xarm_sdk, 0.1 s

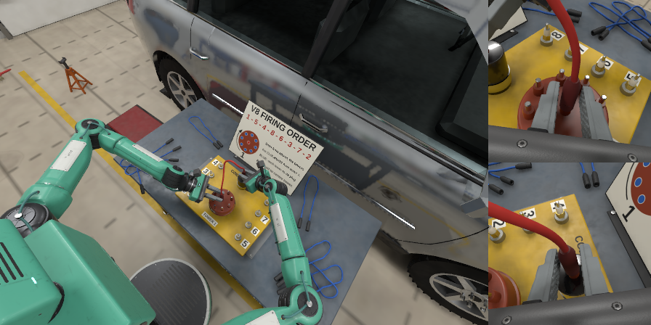R 702 -6 151, 12 81 -57, 99 -15 0, 22. L 553 2 148, 44 -77 -46, -87 -49 -1, 22. Base. Camera 305 -279 1023, 43 30 -85, 64 -76 6
right.set_servo_cartesian([702.2, -6.1, 151.0, 179.8, -55.2, 81.5])
right.set_gripper_position(173)
left.set_servo_cartesian([553.4, 1.5, 147.6, -178.9, -62.8, -61.6])
left.set_gripper_position(173)
base.move(0.0, 0.0, 0.0)

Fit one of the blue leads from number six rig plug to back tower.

right.set_servo_cartesian([701.5, -10.8, 152.8, 179.9, -55.2, 81.5])
right.set_gripper_position(235)
left.set_servo_cartesian([551.7, 4.8, 148.8, -178.9, -62.8, -61.6])
left.set_gripper_position(235)
